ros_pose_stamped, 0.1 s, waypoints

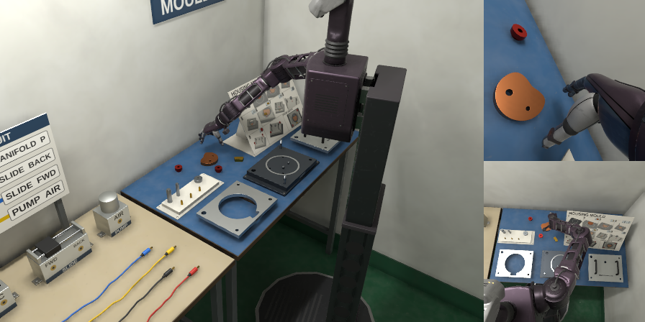R 570 -232 61, 3 -17 -98, 99 13 1, 79, tips 13 -7 104, 20 85 106, 5 85 105, -8 33 56, -17 32 50. Base. Camera -141 1213 1070, 30 -76 -57, -93 -37 0
pose: {position: {x: 0.5697, y: -0.2317, z: 0.0611}, orientation: {x: 0.657, y: 0.749, z: -0.056, w: 0.068}}
gripper: {position: 0.0795}
thumb: {thumb_x: 0.0127, thumb_y: -0.0067, thumb_z: 0.1044}
index: {index_x: 0.0197, index_y: 0.0854, index_z: 0.1056}
middle: {middle_x: 0.0053, middle_y: 0.0854, middle_z: 0.1052}
ring: {ring_x: -0.0082, ring_y: 0.0335, ring_z: 0.0558}
little: {little_x: -0.0175, little_y: 0.0324, little_z: 0.0500}
base: {forward: 0.0000, left: 0.0000, turn_left: 0.000}

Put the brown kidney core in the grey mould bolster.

pose: {position: {x: 0.5599, y: -0.1977, z: 0.0630}, orientation: {x: 0.662, y: 0.749, z: -0.013, w: 0.012}}
gripper: {position: 0.0794}
thumb: {thumb_x: 0.0128, thumb_y: -0.0067, thumb_z: 0.1046}
index: {index_x: 0.0197, index_y: 0.0859, index_z: 0.1057}
middle: {middle_x: 0.0052, middle_y: 0.0856, middle_z: 0.1052}
ring: {ring_x: -0.0080, ring_y: 0.0336, ring_z: 0.0558}
little: {little_x: -0.0180, little_y: 0.0324, little_z: 0.0503}
base: {forward: 0.0006, left: -0.0006, turn_left: 0.001}
